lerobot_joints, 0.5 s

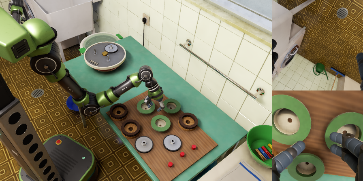R joints 42 14 107 -31 -94 -135, 407 -585 923, 1 0 -100, 12 99 0, 40, tips 0 -29 146, 12 28 146, -12 28 147. L joints 41 37 76 -30 -114 -46, 532 685 953, 33 34 -88, -94 6 -33, 126, tips 0 75 145, 12 -74 147, -12 -74 147. Torso joints 614. Base. Camera -372 -949 1981, 58 36 -73, 53 -85 0
{"right_j1.pos": 41.7, "right_j2.pos": 14.5, "right_j3.pos": 106.7, "right_j4.pos": -31.4, "right_j5.pos": -94.4, "right_j6.pos": -135.0, "right_grip.pos": 32, "right_thumb_x.pos": 0.0, "right_thumb_y.pos": -29.4, "right_thumb_z.pos": 145.6, "right_index_x.pos": 11.5, "right_index_y.pos": 28.0, "right_index_z.pos": 146.4, "right_middle_x.pos": -11.5, "right_middle_y.pos": 28.1, "right_middle_z.pos": 146.6, "left_j1.pos": 41.0, "left_j2.pos": 36.5, "left_j3.pos": 76.2, "left_j4.pos": -29.9, "left_j5.pos": -113.6, "left_j6.pos": -45.9, "left_grip.pos": 100, "left_thumb_x.pos": 0.0, "left_thumb_y.pos": 75.2, "left_thumb_z.pos": 145.4, "left_index_x.pos": 11.5, "left_index_y.pos": -74.1, "left_index_z.pos": 146.5, "left_middle_x.pos": -11.5, "left_middle_y.pos": -74.1, "left_middle_z.pos": 146.5, "t1.pos": 613.9, "forward.pos": 0.0, "left.pos": 0.0, "turn_left.pos": 0.0}

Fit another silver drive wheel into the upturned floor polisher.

{"right_j1.pos": 57.1, "right_j2.pos": 22.1, "right_j3.pos": 92.8, "right_j4.pos": -31.0, "right_j5.pos": -88.2, "right_j6.pos": -133.3, "right_grip.pos": 32, "right_thumb_x.pos": 0.0, "right_thumb_y.pos": -30.0, "right_thumb_z.pos": 145.5, "right_index_x.pos": 11.5, "right_index_y.pos": 28.2, "right_index_z.pos": 146.3, "right_middle_x.pos": -11.5, "right_middle_y.pos": 28.4, "right_middle_z.pos": 146.6, "left_j1.pos": 41.0, "left_j2.pos": 36.5, "left_j3.pos": 76.2, "left_j4.pos": -29.9, "left_j5.pos": -113.6, "left_j6.pos": -45.8, "left_grip.pos": 100, "left_thumb_x.pos": 0.0, "left_thumb_y.pos": 75.2, "left_thumb_z.pos": 145.4, "left_index_x.pos": 11.5, "left_index_y.pos": -74.1, "left_index_z.pos": 146.5, "left_middle_x.pos": -11.5, "left_middle_y.pos": -74.1, "left_middle_z.pos": 146.5, "t1.pos": 613.9, "forward.pos": 0.0, "left.pos": 0.1, "turn_left.pos": 0.0}
